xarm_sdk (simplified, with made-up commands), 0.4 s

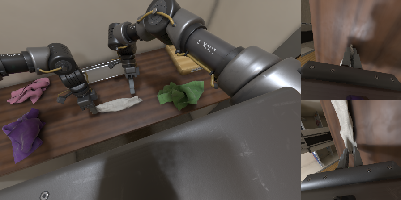R 470 -53 48, -67 16 -72, 73 0 -68, 14. L 438 150 22, -29 0 -96, 96 -1 -29, 5. Base. Camera 110 -22 620, 43 -16 -89, -34 -94 0
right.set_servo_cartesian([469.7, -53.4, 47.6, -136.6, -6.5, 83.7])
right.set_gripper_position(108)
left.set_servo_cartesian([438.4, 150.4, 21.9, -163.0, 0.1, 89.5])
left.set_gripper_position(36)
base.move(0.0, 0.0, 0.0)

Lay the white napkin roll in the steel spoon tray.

right.set_servo_cartesian([464.5, -54.8, 56.1, -144.2, -6.8, 84.4])
right.set_gripper_position(417)
left.set_servo_cartesian([438.4, 150.6, 21.9, -162.9, 0.2, 89.5])
left.set_gripper_position(34)
